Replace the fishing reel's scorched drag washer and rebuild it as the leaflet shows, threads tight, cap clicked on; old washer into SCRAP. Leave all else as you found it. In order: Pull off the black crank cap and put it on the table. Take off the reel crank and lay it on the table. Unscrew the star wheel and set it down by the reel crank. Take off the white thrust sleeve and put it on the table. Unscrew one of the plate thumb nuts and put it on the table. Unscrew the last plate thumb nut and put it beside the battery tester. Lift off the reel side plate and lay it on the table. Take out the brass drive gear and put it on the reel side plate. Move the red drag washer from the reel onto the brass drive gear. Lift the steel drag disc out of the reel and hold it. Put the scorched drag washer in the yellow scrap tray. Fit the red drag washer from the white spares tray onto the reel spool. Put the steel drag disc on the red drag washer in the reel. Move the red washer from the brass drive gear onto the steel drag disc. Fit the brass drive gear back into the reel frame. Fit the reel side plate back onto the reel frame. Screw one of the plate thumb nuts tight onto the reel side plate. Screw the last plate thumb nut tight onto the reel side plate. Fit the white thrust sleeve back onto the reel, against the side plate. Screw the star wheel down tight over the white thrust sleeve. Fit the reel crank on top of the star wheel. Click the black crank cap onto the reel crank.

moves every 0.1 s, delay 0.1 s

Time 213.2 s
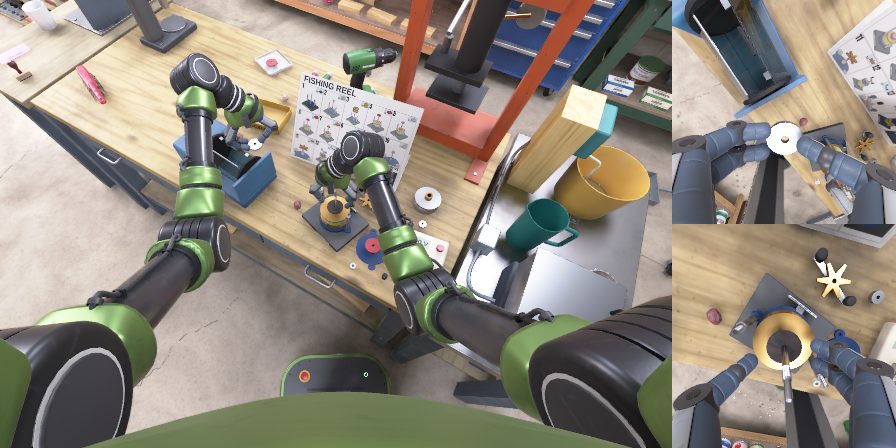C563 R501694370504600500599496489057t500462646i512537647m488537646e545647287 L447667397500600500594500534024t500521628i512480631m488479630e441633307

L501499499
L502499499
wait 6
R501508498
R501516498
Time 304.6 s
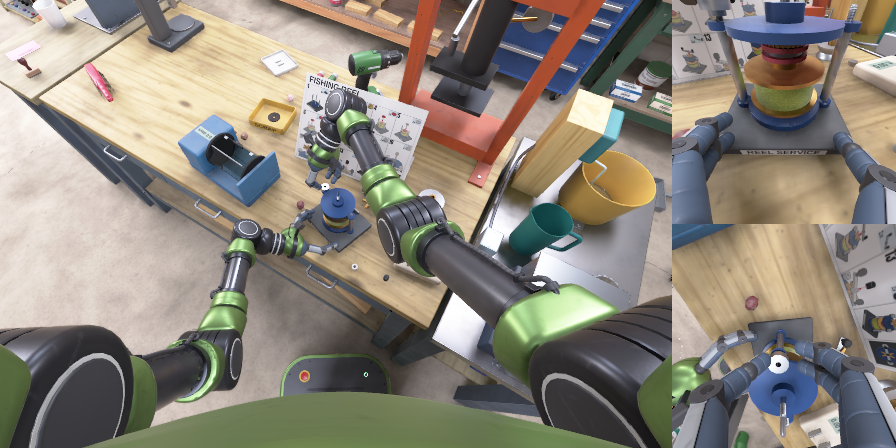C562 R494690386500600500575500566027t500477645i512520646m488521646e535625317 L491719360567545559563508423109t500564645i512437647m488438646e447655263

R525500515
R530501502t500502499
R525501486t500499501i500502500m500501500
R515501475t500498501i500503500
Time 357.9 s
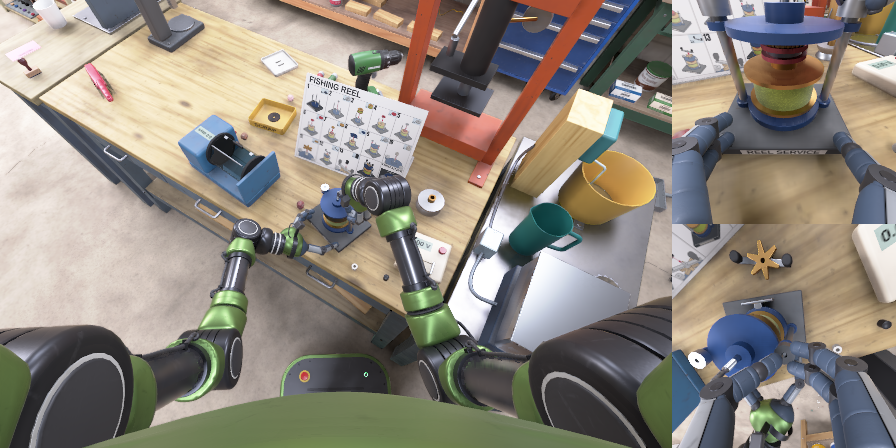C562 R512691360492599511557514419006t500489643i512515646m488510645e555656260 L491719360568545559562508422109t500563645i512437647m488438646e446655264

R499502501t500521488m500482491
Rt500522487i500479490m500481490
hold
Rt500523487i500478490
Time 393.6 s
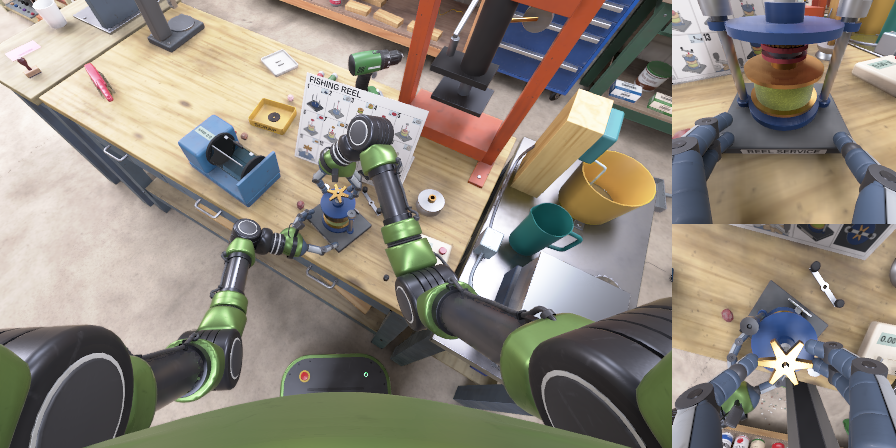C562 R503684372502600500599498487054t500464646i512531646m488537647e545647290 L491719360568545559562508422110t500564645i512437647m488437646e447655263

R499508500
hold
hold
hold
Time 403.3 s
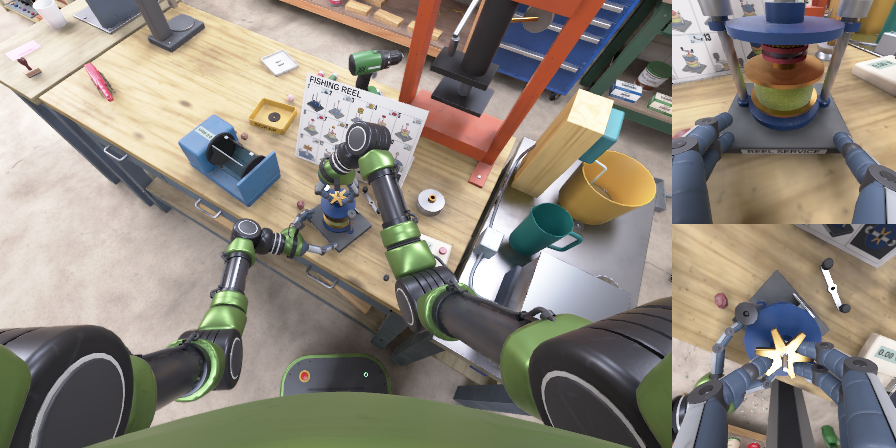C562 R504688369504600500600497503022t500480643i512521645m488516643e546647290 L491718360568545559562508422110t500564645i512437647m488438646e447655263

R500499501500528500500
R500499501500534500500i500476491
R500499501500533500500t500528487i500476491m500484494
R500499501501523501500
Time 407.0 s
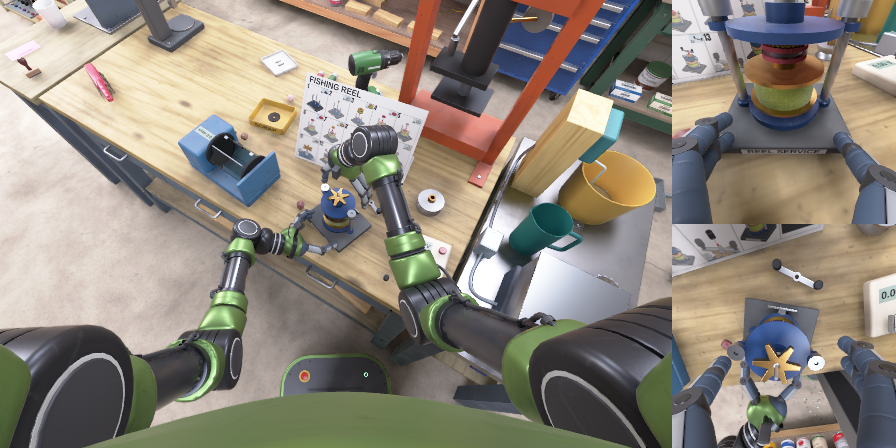C562 R511686375502600498580497440121t500431646i512568647m488570646e548649285 L491719360568545559562508422110t500564645i512437647m488438646e447655264

R547545530501521500500
R547547529501521501500m500499500
R543546526501520501500
R537544523501518500500
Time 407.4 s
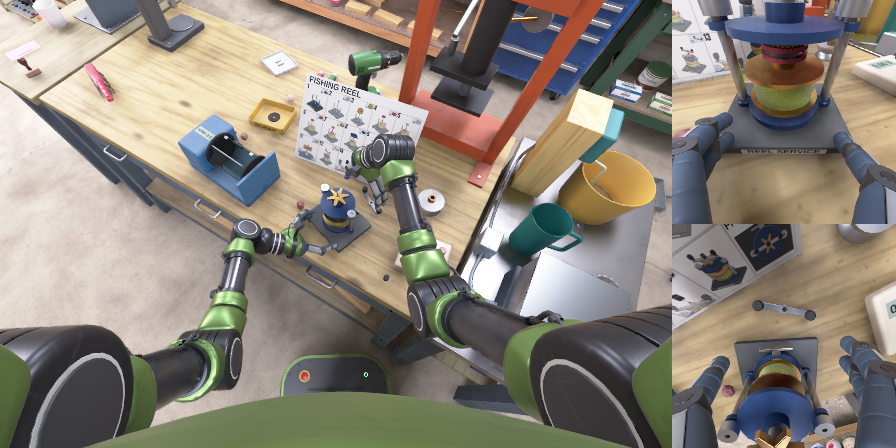C562 R525701384501600498564498424121t500430646i512568647m488568647e551649287 L491719360568545559562508422110t500564645i512437647m488438646e447655263

R526538516501514500500
R515530509
R507519504
R502510501501502500500
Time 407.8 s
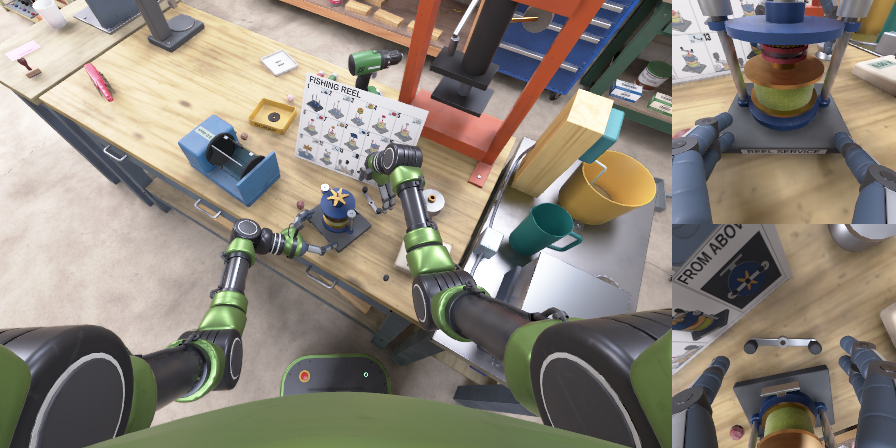C562 R532710388500600498555498417121t500430646i512568647m488568647e553648289 L491719360568545559562508422110t500564645i512437647m488437646e446655263

hold
hold
hold
hold
hold
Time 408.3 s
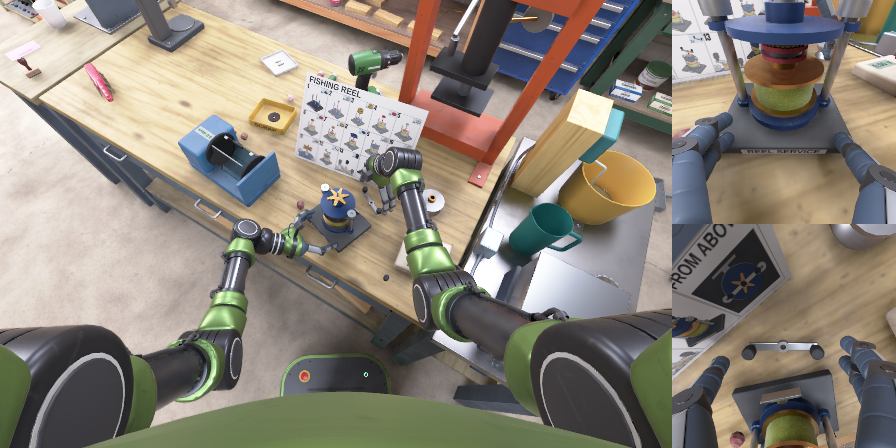C562 R532712388500600499554499416121t500430646i512568647m488568647e553648289 L491719360568545559562508422110t500564645i512437647m488437646e447655263

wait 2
R499509500
R499517501500499500500
R499522501
R499520500
R499514500
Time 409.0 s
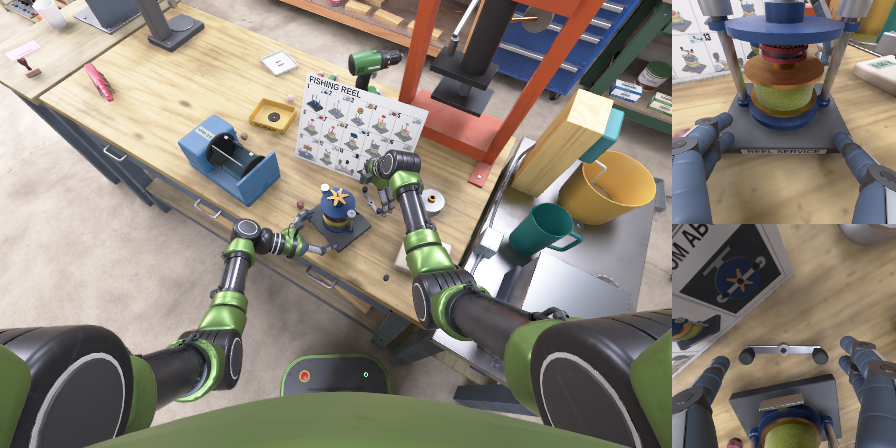C562 R532716389500600499555499416121t500430646i512568647m488568647e553648290 L491719360568545559562508422110t500564645i512437647m488437646e447655263

hold
hold
hold
hold
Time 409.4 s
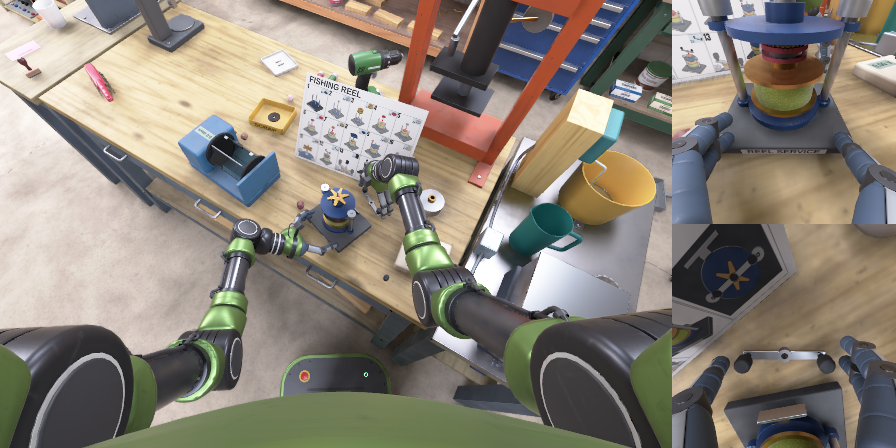C562 R532719389500600499555499416121t500430646i512568647m488568647e552647291 L491719360568545559562508422110t500564645i512437647m488437646e447655263

R500501500t500504500i500496500m500496500
Rt500510500i500490500m500495500
R500501500t500507500i500496500m500495500
Ri500496500m500495500
Rt500502500i500497500m500495500
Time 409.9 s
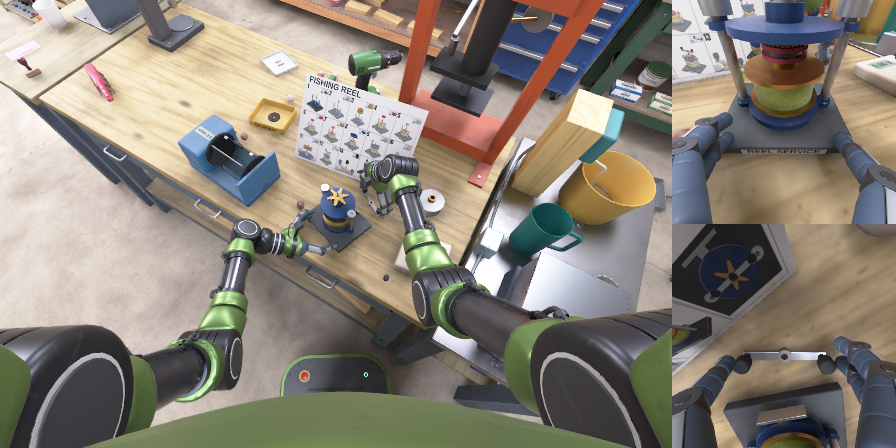C562 R532720389500600499555499416107t500438646i512561647m488563647e553647291 L491719360568545559562508422110t500564645i512437647m488437646e447655263

Rt500502500i500498500m500499500
Rt500508501i500495501m500495501
R500499500t500514501i500491501m500490502
R500493500t500515501i500490501m500488502
R499485499t500514501i500491501m500484502
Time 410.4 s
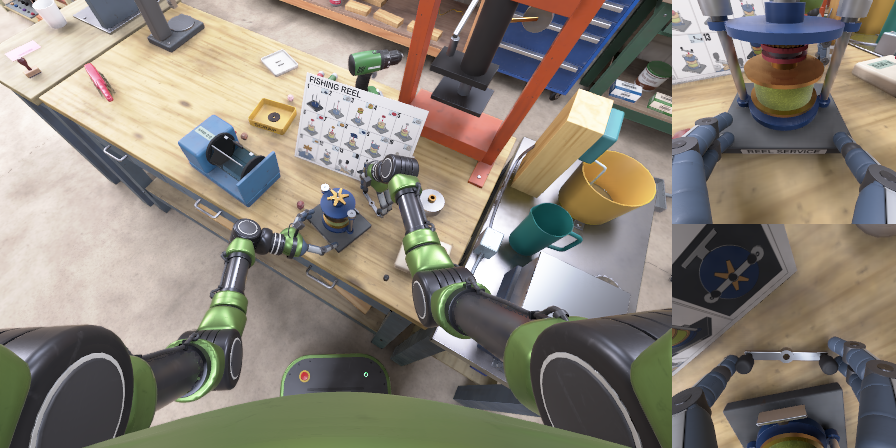C562 R532719389500600499555499416098t500443646i512554648m488563647e553647291 L491719360568545559562508422110t500564645i512437647m488437646e447655263

R495471497500498499500t500509501i500496500m500487502
R490458494500496499500t500505500i500501499m500489501
R482447489500494500500t500503500i500504499m500491501
R476441485500493500500t500502500i500506499m500492501
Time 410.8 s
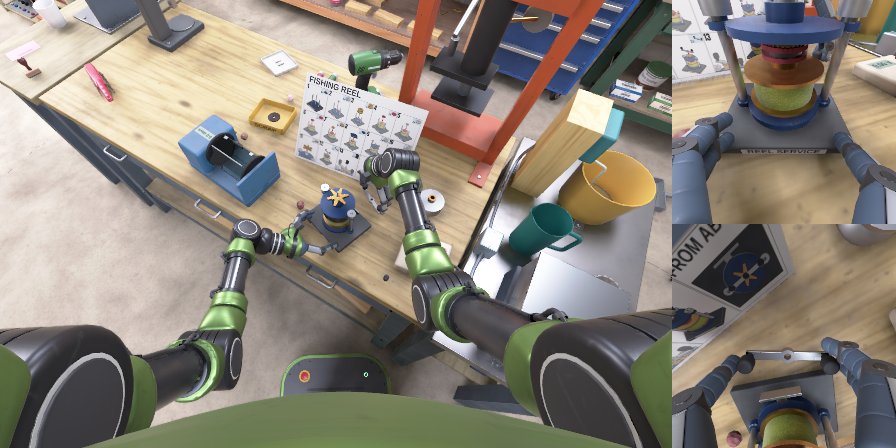C562 R529708387501600500557499418097t500443646i512550648m488563646e552649288 L491719360568545559562508422110t500564645i512437647m488437646e446655263

R470439482499493500500t500502501i500505500m500493501
R467439480499493500500t500502501i500504500m500494501
R465440479499493500500t500502501i500503500m500495501
R464441478500493500500t500502500
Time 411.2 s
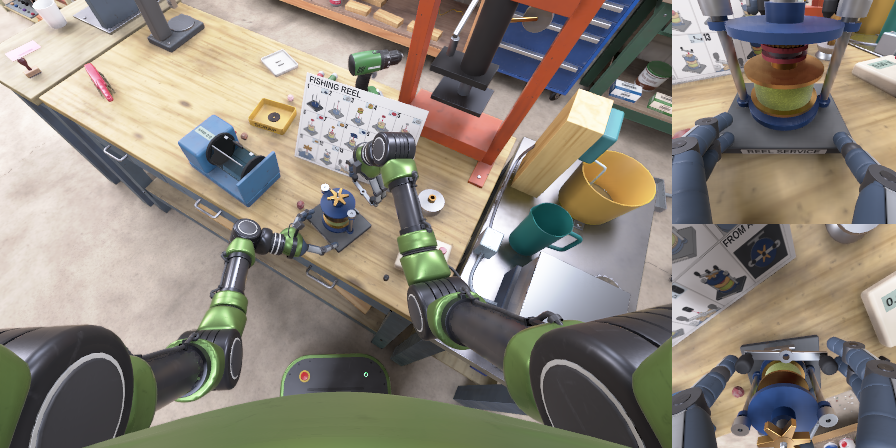C562 R521692382501600500563499422101t500441646i512555647m488562646e550649286 L491719360568545559562508422110t500564645i512437647m488437646e447655263

R464442478500493500500t500504500i500500499m500493501
R465445479500493500500t500507500i500497500m500491501
R469453481499493500500
R473464484t500504500i500499500m500493501
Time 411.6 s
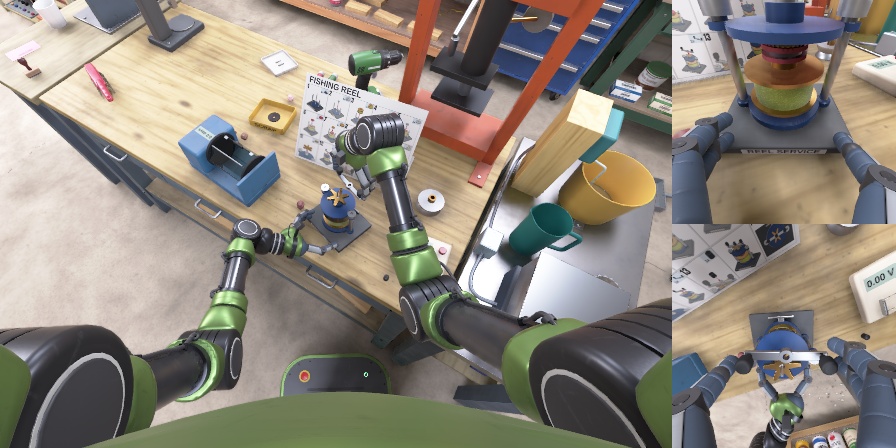C562 R509672375501600500569499428099t500442645i512554647m488562646e546649287 L491719360568545559562508422110t500564645i512437647m488437646e447655264

R481482488499496500500t500502501i500501500m500494501
R489497493i500502500m500495501
R495505497t500502501i500503500
Rt500502500m500496501
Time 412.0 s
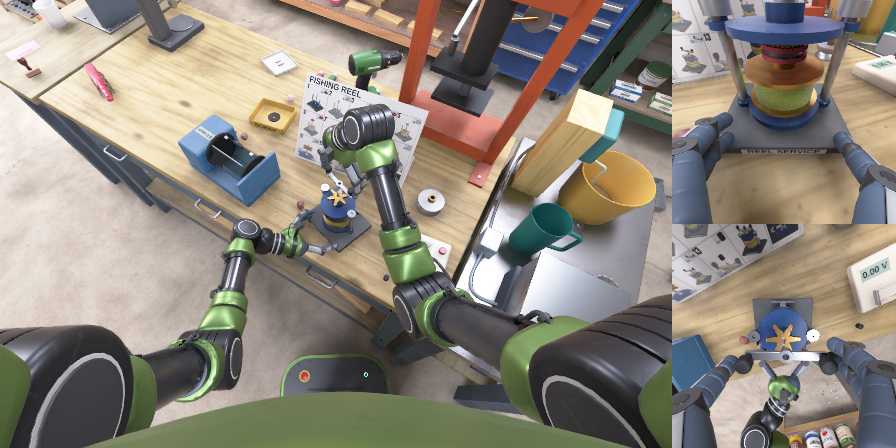C562 R505668372501600499572499430101t500441646i512555647m488562646e544648287 L491719360568545559562508422110t500564645i512437647m488437646e447655264

hold
Rm500495501
hold
Rm500496501
hold
Ri500501500
Rt500502500
hold
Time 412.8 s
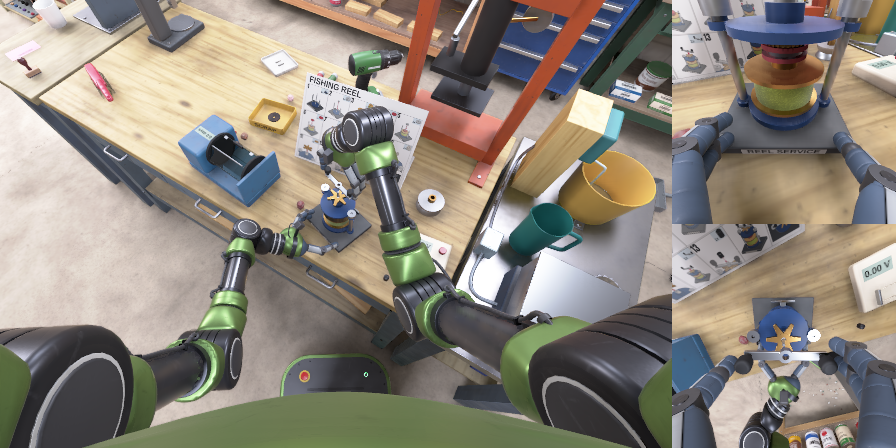C562 R504669372501600499572499430102t500440645i512557647m488562646e544648287 L491719360568545559562508422110t500564645i512437647m488437646e447655263

hold
R499507501498498500500
R498515502496495499500m500497500
R498518502
R499516502
R500513501
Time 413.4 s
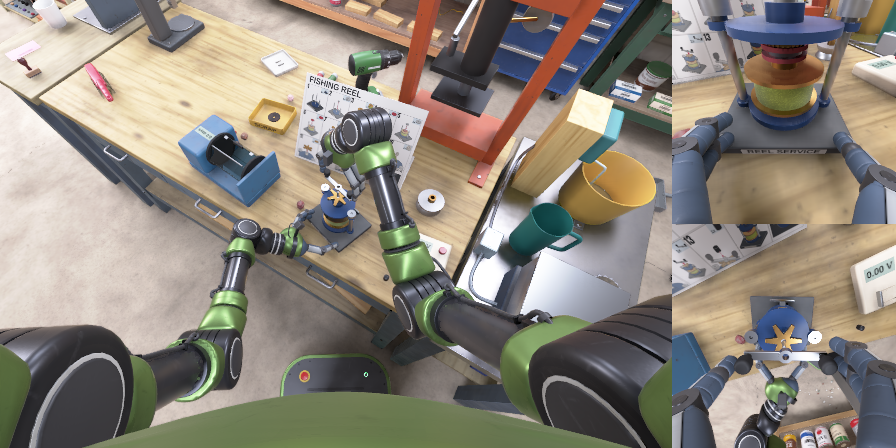C562 R504673372502600496574496433102t500441645i512557647m488562646e544648287 L491719360568545559562508422110t500564645i512437647m488437646e447655263

R500513500t500501501
R500513500
R500513500
R500513500t500503501m500495501
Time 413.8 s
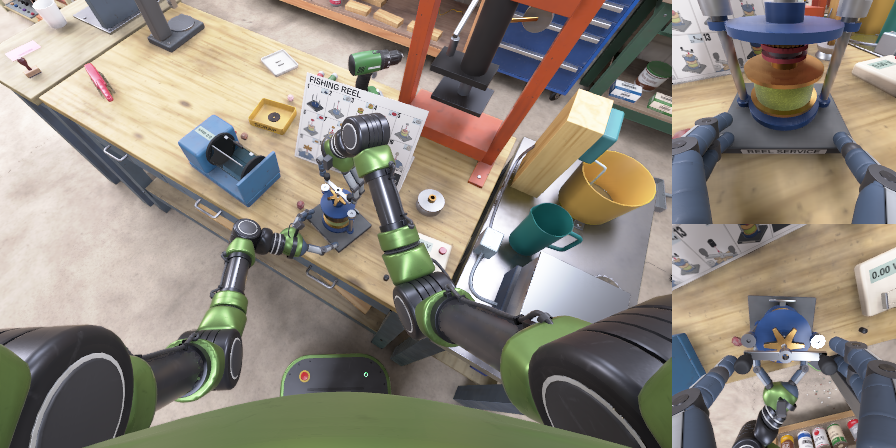C562 R504676372502600496575496434103t500440645i512557647m488562646e544648287 L491719360568545559562508422110t500564645i512437647m488437646e447655263

R500513500t500506501i500497500m500493502
Rt500508500i500496500m500491501
Rt500508500i500496500m500491501
R499502500t500506500m500492501
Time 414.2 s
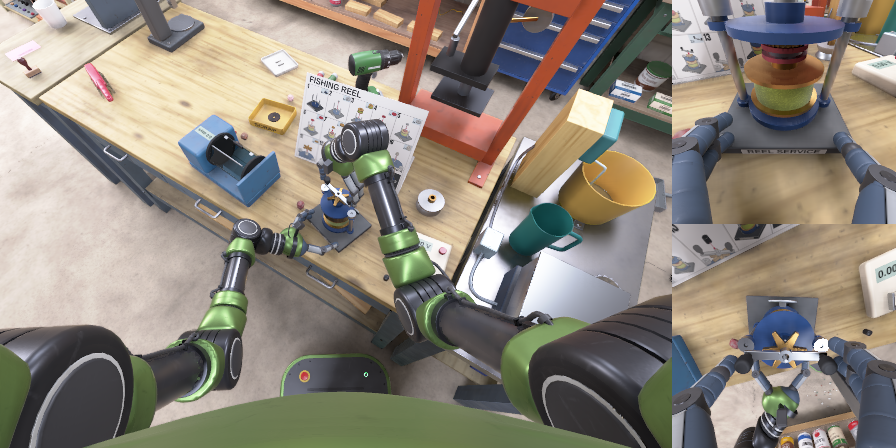C562 R504680372502600496575496434100t500441646i512555647m488561646e545649286 L491719360568545559562508422110t500564645i512437647m488437646e447655263

Rt500504501i500501500m500494501
Rt500503501i500502500
Rt500502501i500503500m500495501
R500500500i500502500m500496501
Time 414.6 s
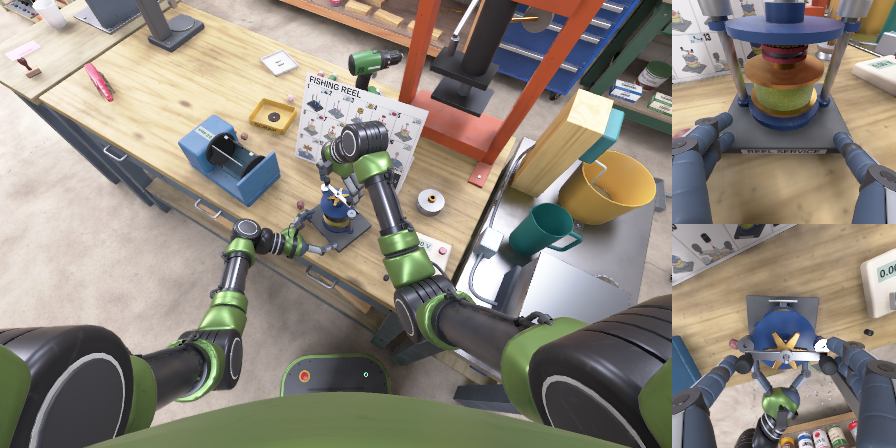C562 R504681372502600496575496434101t500441646i512555647m488562646e545649286 L491719360568545559562508422110t500564645i512437647m488437646e447655263

Rt500501500i500499500m500499500
R500498500t500500499i500499500m500501500
R500491500t500498500i500501500m500502500
R501483498t500497500i500503500m500503500
R505473492t500495500i500506500m500504500
R512469483t500493500i500510500m500504500
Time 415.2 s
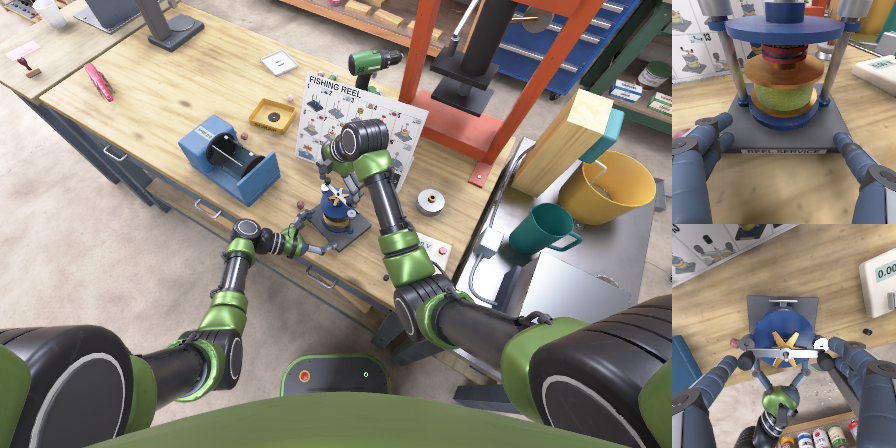C562 R504678372502600496575496434106t500438645i512557647m488565646e545649286 L491719360568545559562508422110t500564645i512437647m488438646e447655263

R522475468m500501500
R532486454501500500500
R538497444i500502499
R541505439
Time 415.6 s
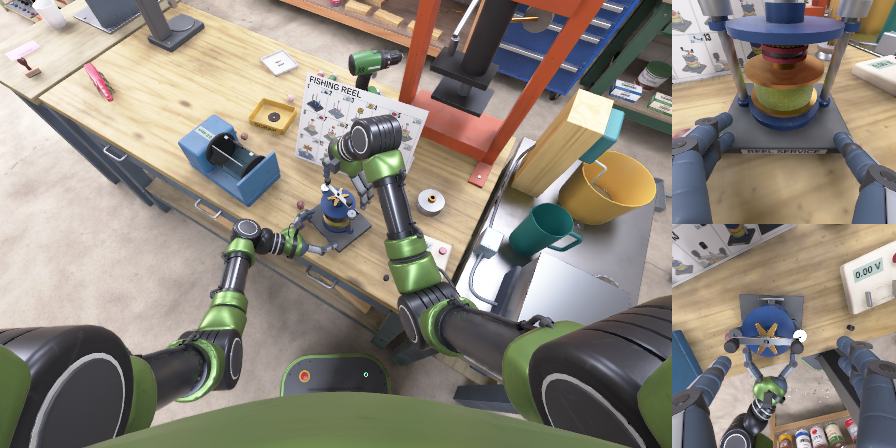C562 R511671362502600497575497434118t500432645i512565647m488567646e549653276 L491719360568545559562508422110t500564645i512437647m488438646e447655263

R542511439500501500500
R541517440500501500500m500500501
R539525443
R536533446501500500500
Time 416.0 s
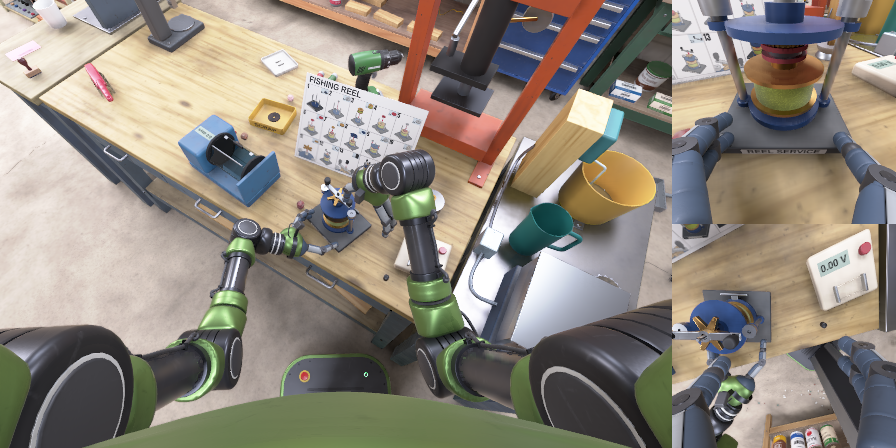C562 R523673346501600498574498433118t500432645i512566647m488567646e555656261 L491719360568545559562508422110t500564645i512437647m488437646e447655264

R532544452m500499500
R528553459
R522561468500501500500
R516566477501501501500
